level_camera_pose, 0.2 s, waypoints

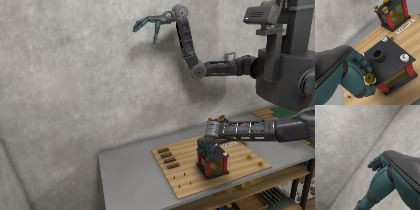R -77 121 1204, -58 81 -13, -78 -59 -19, 96, tips 15 -12 123, 21 106 124, 4 106 125, -13 107 122. L 176 685 905, 0 100 -1, 22 -1 -98, 32, tips 15 -23 124, 23 -70 126, 6 -70 125, -10 -41 66. Base. Camera 830, -4 39 92, 99 10 0
R481530551442581487422441481096t500500500i500500500m500500500r500500500 L544671476500600499522499402032t500500500i500500500m500500500r500500500 B500500500

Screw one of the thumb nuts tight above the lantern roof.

L544671476499600499553500415032i501499500m500499500
